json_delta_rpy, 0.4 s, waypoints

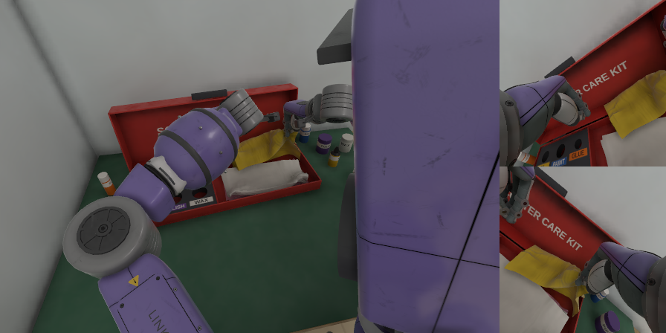R 574 -270 125, 24 -7 -97, 94 -24 24, 0, tips 11 51 118, 20 40 121, 2 59 125, -13 47 122. L 641 -94 141, 24 -6 -97, -94 23 -25, 0, tips 11 -49 121, 22 -46 123, 3 -56 127, -12 -51 121. Base. Camera 162 196 550, 58 -45 -68, -61 -79 0

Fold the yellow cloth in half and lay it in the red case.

{"right": {"position": {"x": -3.6, "y": 1.7, "z": 0.2}, "rotation": {"roll": 0.5, "pitch": 1.4, "yaw": -0.1}, "thumb": {"thumb_x": 8.5, "thumb_y": 23.8, "thumb_z": -14.8}, "index": {"index_x": -2.2, "index_y": -17.0, "index_z": -10.7}, "middle": {"middle_x": 2.2, "middle_y": -13.5, "middle_z": -6.7}, "ring": {"ring_x": 0.1, "ring_y": 0.5, "ring_z": -0.3}}, "left": {"position": {"x": -4.0, "y": 1.2, "z": -1.1}, "rotation": {"roll": 0.1, "pitch": 0.9, "yaw": 0.0}, "thumb": {"thumb_x": 1.5, "thumb_y": 6.9, "thumb_z": 2.4}, "index": {"index_x": 1.0, "index_y": -4.1, "index_z": 1.0}, "middle": {"middle_x": 0.2, "middle_y": 2.0, "middle_z": -1.1}, "ring": {"ring_x": 0.0, "ring_y": -0.1, "ring_z": 0.0}}, "base": {"forward": -0.3, "left": 0.1, "turn_left": 0.0}}
